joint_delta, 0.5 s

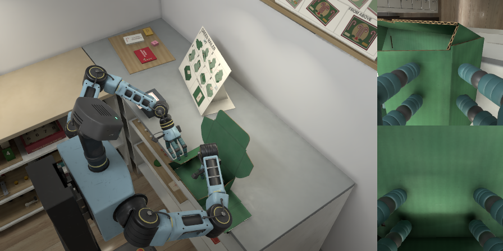R joints 60 17 -74 85 -123 90 153, 488 -32 19, 8 0 -100, 1 100 0, 64, tips 19 -40 131, 19 40 131, -19 39 131, -19 -39 131. L joints 105 59 -125 113 -57 41 120, 424 123 92, 0 -60 -80, 0 80 -60, 36, tips 18 25 131, 19 -27 131, -19 -26 131, -19 25 131. Torso joints 680. Base. Camera -97 -772 1394, 37 57 -73, 83 -56 -2

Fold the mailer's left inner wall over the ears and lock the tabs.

R514507510525510523509478t500509499i500490499m500482498r500518498 L509498489497482509512498t500500500i500502500m500502500r500500500 B500500500
